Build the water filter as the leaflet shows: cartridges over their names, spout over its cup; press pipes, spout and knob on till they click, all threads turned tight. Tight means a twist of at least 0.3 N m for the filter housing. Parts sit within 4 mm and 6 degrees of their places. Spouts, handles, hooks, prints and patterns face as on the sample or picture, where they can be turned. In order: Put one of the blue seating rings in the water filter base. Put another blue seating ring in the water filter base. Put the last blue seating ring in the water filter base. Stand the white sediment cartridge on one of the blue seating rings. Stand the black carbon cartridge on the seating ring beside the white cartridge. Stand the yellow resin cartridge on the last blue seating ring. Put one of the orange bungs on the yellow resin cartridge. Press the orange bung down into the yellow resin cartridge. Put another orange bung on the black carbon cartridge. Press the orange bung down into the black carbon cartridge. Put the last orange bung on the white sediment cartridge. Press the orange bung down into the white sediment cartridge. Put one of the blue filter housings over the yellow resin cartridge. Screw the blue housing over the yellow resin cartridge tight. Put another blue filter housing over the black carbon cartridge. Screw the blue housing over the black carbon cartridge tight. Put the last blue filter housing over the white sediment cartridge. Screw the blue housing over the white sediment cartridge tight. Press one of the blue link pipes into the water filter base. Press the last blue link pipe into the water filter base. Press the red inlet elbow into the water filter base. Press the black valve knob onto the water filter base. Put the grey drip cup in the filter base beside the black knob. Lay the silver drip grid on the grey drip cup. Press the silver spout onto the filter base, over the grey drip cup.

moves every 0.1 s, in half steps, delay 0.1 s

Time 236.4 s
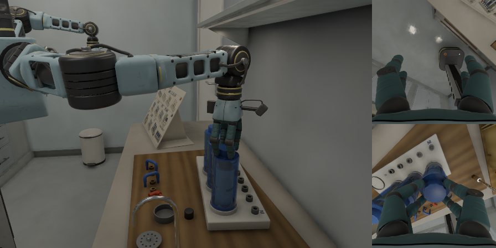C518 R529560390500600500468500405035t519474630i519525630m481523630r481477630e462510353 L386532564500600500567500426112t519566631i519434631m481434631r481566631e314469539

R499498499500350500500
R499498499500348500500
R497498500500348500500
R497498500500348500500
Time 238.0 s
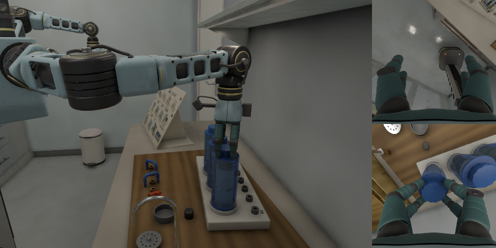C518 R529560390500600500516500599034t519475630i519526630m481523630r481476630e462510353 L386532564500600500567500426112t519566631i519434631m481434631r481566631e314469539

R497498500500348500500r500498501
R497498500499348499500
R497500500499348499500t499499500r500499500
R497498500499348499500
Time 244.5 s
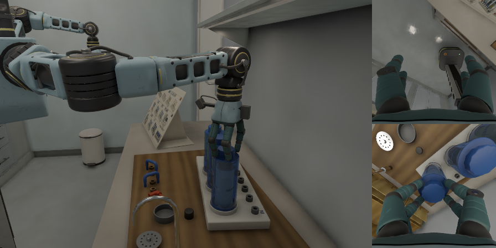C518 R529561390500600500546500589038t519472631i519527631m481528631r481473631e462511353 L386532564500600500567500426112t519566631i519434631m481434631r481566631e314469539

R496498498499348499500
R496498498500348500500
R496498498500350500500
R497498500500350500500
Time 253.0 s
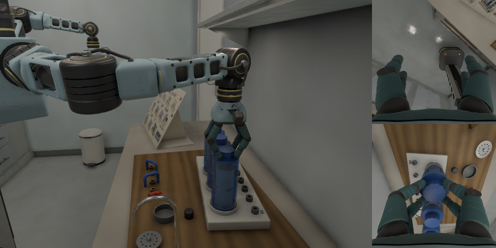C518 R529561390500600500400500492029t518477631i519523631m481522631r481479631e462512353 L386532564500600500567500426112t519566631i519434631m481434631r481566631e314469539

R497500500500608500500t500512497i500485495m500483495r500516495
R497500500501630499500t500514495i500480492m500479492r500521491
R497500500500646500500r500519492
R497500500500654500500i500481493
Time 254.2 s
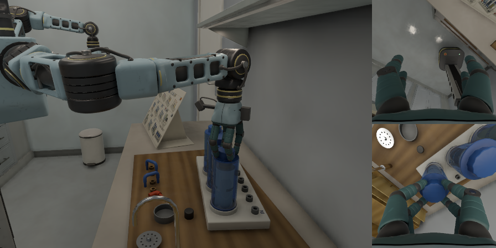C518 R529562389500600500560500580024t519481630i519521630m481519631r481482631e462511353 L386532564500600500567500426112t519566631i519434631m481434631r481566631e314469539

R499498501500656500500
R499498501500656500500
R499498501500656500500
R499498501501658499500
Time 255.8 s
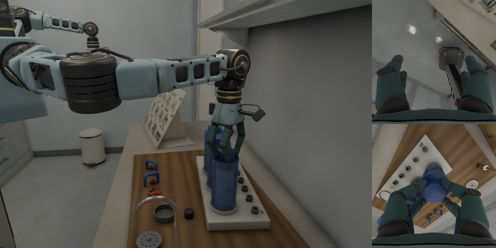C518 R529562390500600500433500425024t519481630i519521630m481520631r481482631e462512353 L386532564500600500567500426112t519566631i519434631m481434631r481566631e314469539

R499498499500470500500t500497500i500503500m500503500r500497500
R499500499500440500500t500495500i500504500m500505500r500495500
R499500499500408500500t500493500i500505500m500507500r500492500
R497500497500388500500i500505500m500506500r500492500
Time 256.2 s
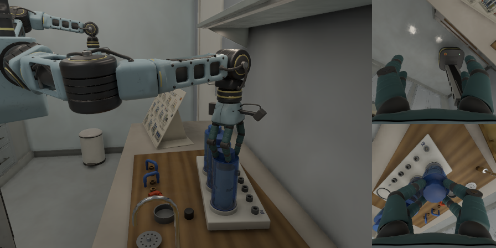C518 R529562390500600500446500416032t519477631i519525631m481524631r481478631e462512353 L386532564500600500567500426112t519566631i519434631m481434631r481566631e314469539

R496498498500374500500t500497500i500502500m500506500r500495500
R496498498500368500500r500497500
R497498500500366500500r500499500
R497498500500364500500m500499500r500501500
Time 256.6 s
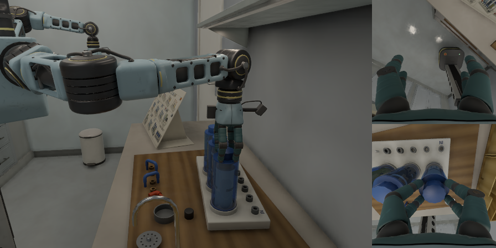C518 R529562390500600500510500401039t519473631i519528631m481529631r481472631e462512353 L386532564500600500567500426112t519566631i519434631m481434631r481566631e314469539

R497498500501364499500r500501500
R497498500501364499500m500498500
R496498498500364500500
R497498500500372500500m500499500
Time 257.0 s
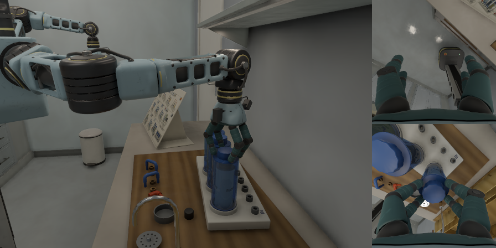C518 R529562390500600500575500434039t519473631i519528631m481528631r481473631e462512353 L386532564500600500567500426112t519566631i519434631m481434631r481566631e314469539

R497498500500406500500
hold
hold
hold
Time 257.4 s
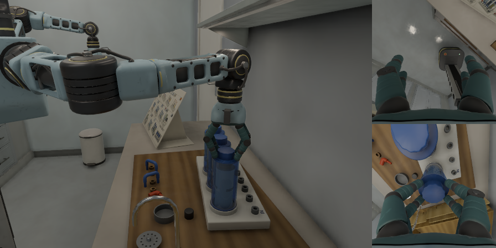C518 R529562390500600500597500477039t519473631i519528631m481528631r481473631e462512353 L386532564500600500567500426112t519566631i519434631m481434631r481566631e314469539

hold
hold
R497500500500504500500t500510500i500490500m500490500r500505500
R497500500500508500500
R497498500500518500500t500504500i500495500m500495500
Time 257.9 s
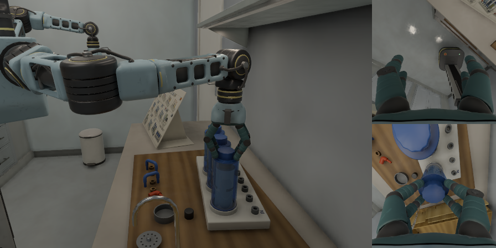C518 R529562390500600500597500478031t519477631i519524631m481525631r481474631e462512353 L386532564500600500567500426112t519566631i519434631m481434631r481566631e314469539

R496500498500528500500t500499500i500496500m500495500r500505500
R497500500500542500500t500502499i500497499m500496499r500503499
R496500498500554500500t500508498i500490497m500489497r500510497
R497500500500562500500t500512496i500484494m500482493r500516494
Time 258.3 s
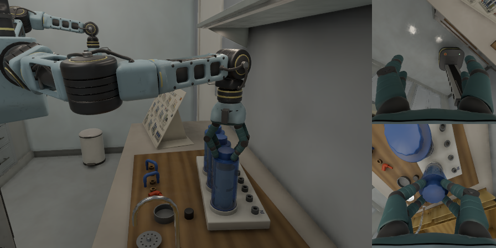C518 R529562390500600500593500462025t519479631i519520631m481522631r481477631e462512353 L386532564500600500567500426112t519566631i519434631m481434631r481566631e314469539

R496500498500566500500i500484494m500481493r500517494
R497498500500566500500t500508498i500487496m500485495r500513496
R497498500501566499500
R497498500501566499500
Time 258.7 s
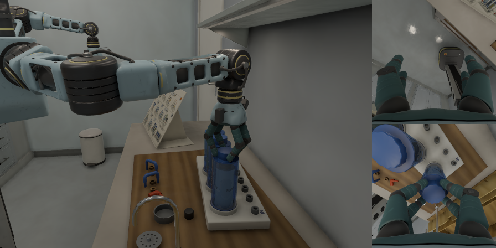C518 R529562390500600500574500432021t519481630i519518630m481520631r481478630e462512353 L386532564500600500567500426112t519566631i519434631m481434631r481566631e314469539

R497498500500566500500
R496498501500566500500
R496498501500566500500
R496498501500566500500t499509497i500486494m500483494r500515495
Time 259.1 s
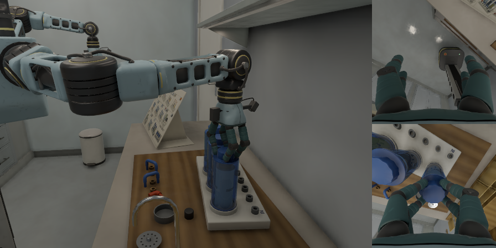C518 R530562390500600500545500411020t519481630i519518631m481521631r481479630e462512353 L386532564500600500567500426112t519566631i519434631m481434631r481566631e314469539

R496498501500568500500t499510497i500484494m500481494r500516495
R496498501500568500500t500511496i500482493m500479492r500518494
R496498501500568500500t500511496
R496498501500568500500i500483493
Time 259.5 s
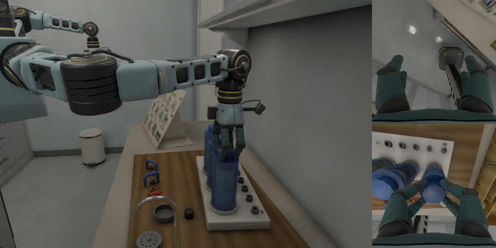C518 R529562390500600500510500401019t519482630i519517630m481521631r481480630e462512353 L386532564500600500567500426112t519566631i519434631m481434631r481566631e314469539

R497498500500498500500r500516494
hold
hold
hold
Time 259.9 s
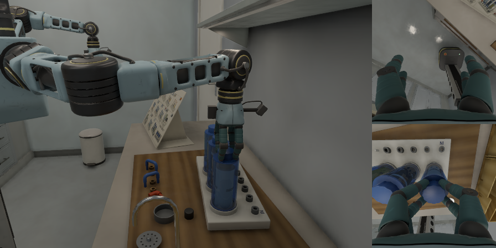C518 R530562389499600500505500400016t520484630i519516630m481520631r481479630e462513354 L386532564500600500567500426112t519566631i519434631m481434631r481566631e314469539

hold
R493498501500510497500
R491496503500518497500
R491496503500526497500
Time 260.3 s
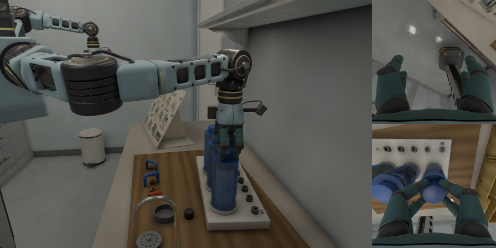C518 R530562389500600500504500400016t520484630i519516630m481520631r481479630e462512353 L386532564500600500567500426112t519566631i519434631m481434631r481566631e314469539

R491496503500530500500
R491496503500532500500
R493496501500498500500
hold
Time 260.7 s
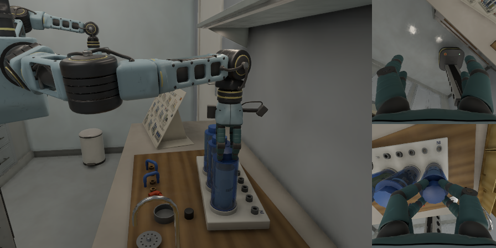C518 R529562389500600500491500400016t519483630i519515630m481521631r481480630e462511353 L387532564500600500567500426112t519566631i519434631m481434631r481566631e314469539

hold
hold
hold
R494496500501506499500
R494496500501508499500
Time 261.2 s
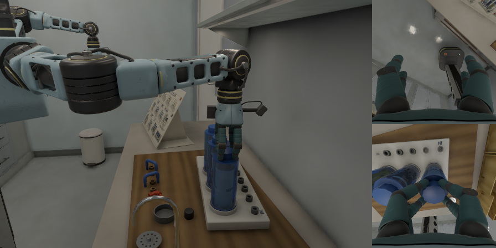C518 R529562389500600500498500400016t519484630i519516630m481521631r481479630e462512353 L386532564500600500567500426112t519566631i519434631m481434631r481566631e314469539

R494496500499508499500
R494496500499506499500
hold
hold
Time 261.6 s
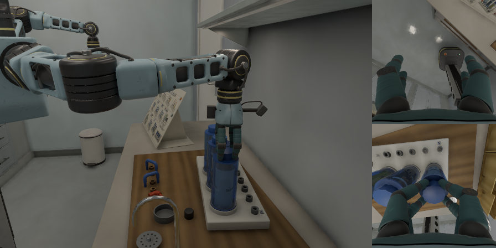C518 R529562389500600500495500400016t519484630i519516630m481521631r481479630e462511353 L386532564500600500567500426112t519566631i519434631m481434631r481566631e314469539

hold
Rt499504499i500492498m500489497r500509498
Rt500501500i500501500m500501500r500501500
Rt500498500i500502500m500502500r500498500
Rt500496500i500504500m500504500r500496500
R494496500t500492500i500510500m500506500r500493500
Rt500491501i500512500m500506500r500492500
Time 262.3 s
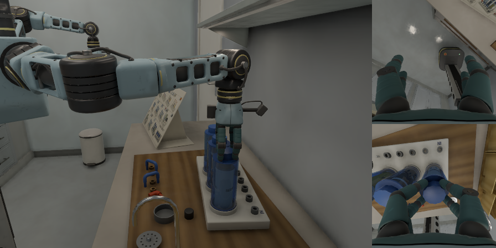C518 R530562390501600500494500400021t519481630i519518630m481525631r481476631e462511353 L387532564500600500567500426112t519566631i519434631m481434631r481566631e314469539

Ri500512500m500504500r500494500
Rt499497501i500506501m500501500r500499501
Ri500501501m500499500
Rr500502500
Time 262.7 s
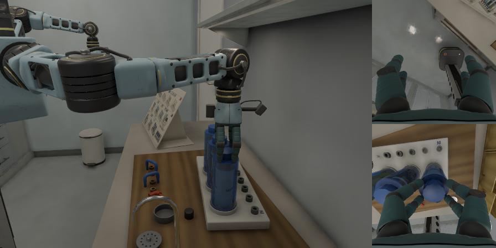C518 R529562390501600499494500400041t519473631i519530631m481529631r481470631e462511353 L386532564500600500567500426112t519566631i519434631m481434631r481566631e314469539

Ri500498500
Rt500499500
hold
hold
R497500500
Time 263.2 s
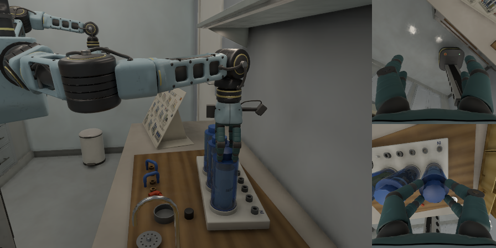C518 R529562390501600499494500400040t518472631i519528631m481528631r481472631e462511353 L386532564500600500567500426112t519566631i519434631m481434631r481566631e314469539

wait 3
R489472500
R476450500
R436454502e460400466
R394480500e431358455
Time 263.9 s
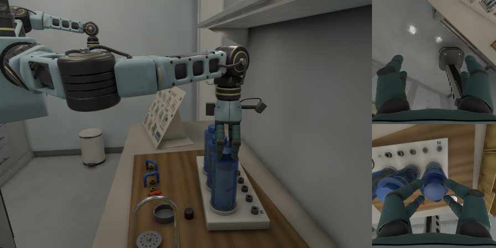C518 R528559390501600500494500400040t518472631i519528631m481528631r481472631e461510352 L386532564500600500567500426112t519566631i519434631m481434631r481566631e314469539

R356514489
R337540471
R343542463
R362530469
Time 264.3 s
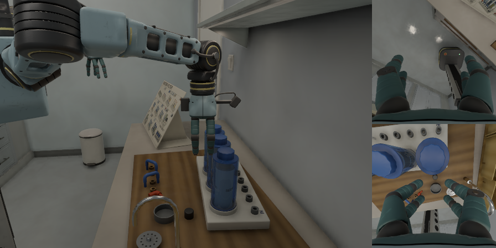C518 R511558389503600498495498400040t518472631i519528631m481528631r481472631e449487345 L386532564500600500567500426112t519566631i519434631m481434631r481566631e314469539

R400514481
R440504491
hold
hold
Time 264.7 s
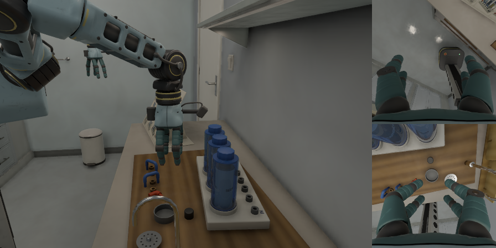C518 R493562385502600499494499400040t518472631i519528631m481528631r481472631e436477343 L386532564500600500567500426112t519566631i519434631m481434631r481566631e314469539

hold
hold
hold
hold
B499498506
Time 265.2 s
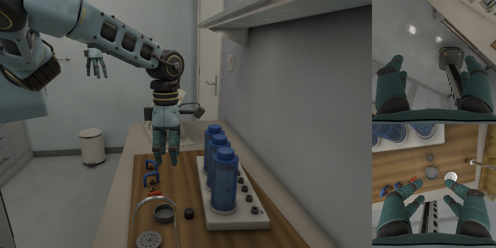C518 R492562385501600499494500400040t518472631i519528631m481528631r481472631e435477342 L386532564500600500567500426112t519566631i519434631m481434631r481566631e314469539

B496493520
B492487539
B489482554
B487479562
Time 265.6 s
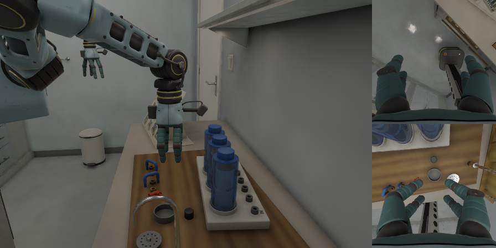C518 R495562390501600499499499400040t518472631i519528631m481528631r481472631e440477344 L379533563500600500571500430112t519566631i519434631m481434631r481566631e309469533

B487479561
B489482553
B493487539
B496494520
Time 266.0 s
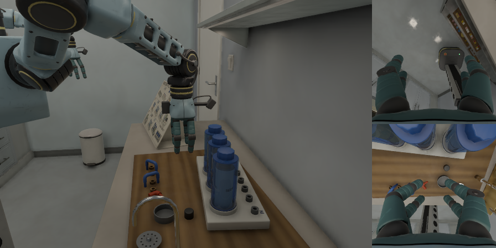C518 R501562403501600500516500401040t518472631i519528631m481528631r481472631e456477350 L359532554500600500582500443112t519566631i519434631m481434631r481566631e294469514

hold
hold
hold
hold
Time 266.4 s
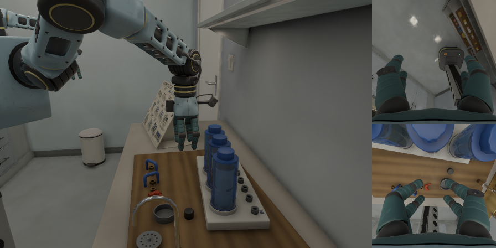C518 R503562408501600500520499402040t518472631i519528631m481528631r481472631e459477352 L355533553500600500584500446112t519566631i519434631m481434631r481566631e292469510

hold
hold
hold
hold
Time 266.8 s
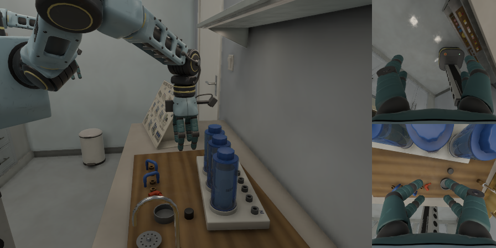C518 R503562407501600500520500402040t518472631i519528631m481528631r481472631e459477351 L355532553500600500584500446112t519566631i519434631m481434631r481566631e291469510

R478508515500498500500t500501500m500499500
R456522529501494501500i500499500r500501500
R433550546507482505500t500505499i500493499m500493499r500506499
R419574556511470506500t500504500i500496500m500496500r500504500
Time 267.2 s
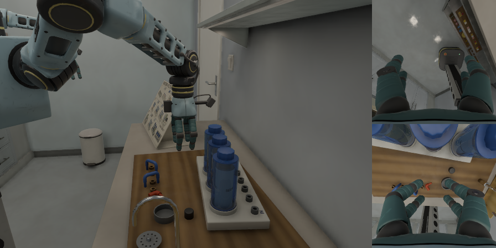C518 R500563409501600500521500402039t518473631i519528631m481528631r481472631e460477352 L355532553500600500584500446112t519566631i519434631m481434631r481566631e292469510

R410590564514462506500t500504499i500494499m500494499r500505499
R405592569514462506500t500502500i500498500m500498500r500502500
R397586574515460508500t500504499i500494499m500494499r500505499
R395576575515460508500t500501501i500500501m500500501r500501501
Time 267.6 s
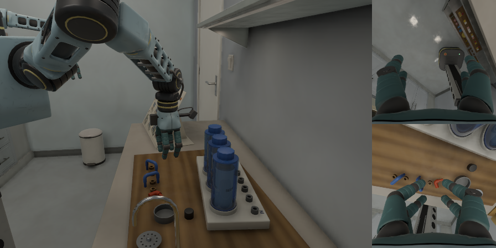C518 R487576419497600505537506407029t518477630i519522631m481522631r481477630e466482354 L355532553500600500584500446112t519566631i519434631m481434631r481566631e292469510

R417568558513470505500t500503500i500495499m500495499r500505500
R448560535508482503500t500499501i500502501m500502501r500499501
R475544515
hold
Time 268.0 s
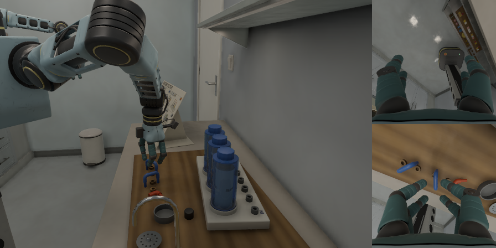C518 R474588429493599511553513416024t518479631i519519630m481519631r481480631e474492359 L355532553500600500584500446112t519566631i519434631m481434631r481566631e291469510

hold
R499500499501500499500m500501500
hold
R499498499
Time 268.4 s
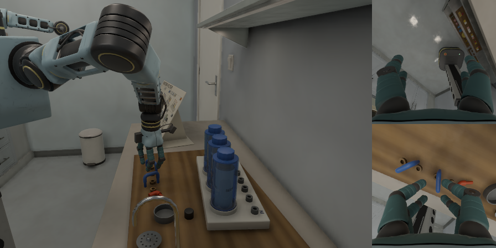C518 R473591430492599511554514417027t518478631i519522631m481522631r481479631e475494360 L355532553500600500584500446112t519566631i519434631m481434631r481566631e291469510

hold
R502504496500502500500
R505512490500506500500
R505524487
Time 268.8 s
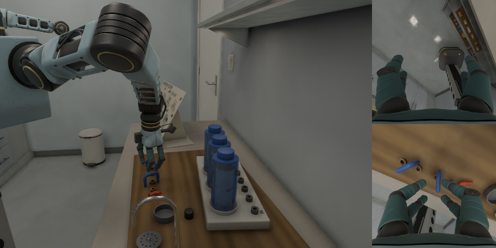C518 R473591430493599512553514417028t518478631i519522631m481522631r481478631e475494360 L355532553500600500584500446112t519566631i519434631m481434631r481566631e291469510

R502534490500506500500
R500540494
R499540499
R499532499
